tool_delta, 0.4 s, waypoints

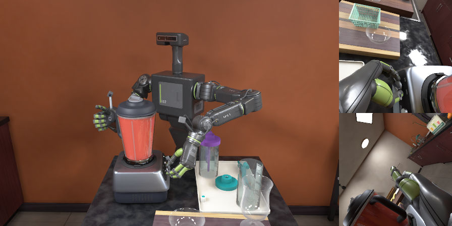R -252 392 1138, 63 -17 -76, -77 -4 -63, 0, tips 64 95 79, 23 80 105, 5 85 111, -13 79 106, -32 69 91. L -8 557 976, -72 67 16, -15 -39 91, 22, tips 16 -29 124, 24 -66 125, 5 -67 125, -10 -43 56, -22 -42 51. Base. Camera 1604, 0 31 95, 100 1 0

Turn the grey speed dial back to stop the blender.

R500499500500500500500t500500500i500500501m500500500r500500500 L500500500500500500485t505479493i498512496m501512494r500500500l500500500 B500499500
